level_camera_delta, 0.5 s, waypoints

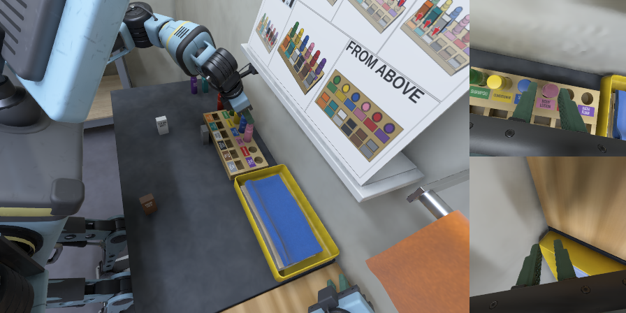R 281 574 128, 41 61 68, -66 71 -24, 20. L 87 508 597, 46 87 16, 34 -1 -94, 32. Base. Camera 1440, 7 77 64, 100 -9 0

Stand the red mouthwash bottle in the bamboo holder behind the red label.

R500500500 L466493567499499500509 B500500500
